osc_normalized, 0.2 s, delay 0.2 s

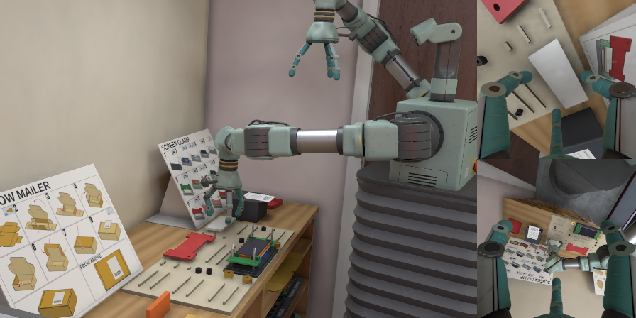R 382 1 512, 0 0 -100, 0 100 0, 142, tips 0 -82 147, 71 41 147, -71 41 147. L 615 112 51, 0 1 -100, 98 22 0, 87, tips 0 52 147, 44 -26 147, -44 -26 147. Base. Camera -283 1517 577, 51 -84 -20, -85 -53 6

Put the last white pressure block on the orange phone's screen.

[0.000, 0.000, 0.000, 0.000, 0.000, 0.000, -1.00, 0.000, 0.000, 0.000, 0.000, 0.000, 0.000, 0.000, 0.000, 0.000, -0.001, 0.004, -0.061, 0.000, 0.000, 0.000, -0.22, 0.000, 0.000, 0.000, 0.000, 0.000, 0.000, 0.000, 0.000, 0.000, 0.000, 0.000, 0.000]
